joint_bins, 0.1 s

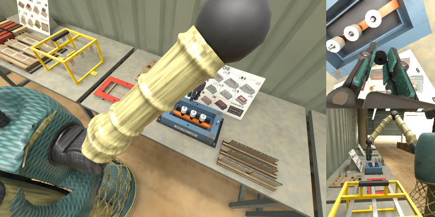R joints 163 35 -19 116 -39 -41 -119, 566 -549 165, 1 0 -100, 87 49 1, 23. Torso joints 649. Base. Camera -53 -471 863, 57 9 -82, 23 -97 5

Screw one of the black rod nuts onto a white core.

134 127 118 129 131 129 113 0 128 128 128 128
